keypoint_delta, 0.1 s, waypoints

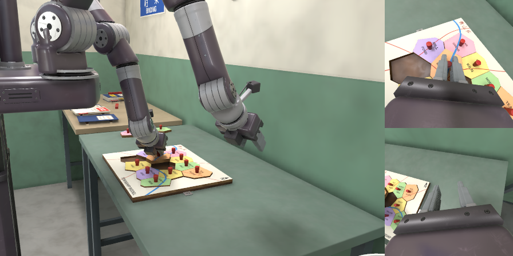R 159 239 799, 47 64 61, 79 0 -61, 42. L -113 376 1130, 16 60 78, 98 0 -20, 13. Base. Camera 431, 1 25 97, 100 -2 0

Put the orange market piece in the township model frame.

R500500500498500501499500502 L500508500486502503512502497 B500500500
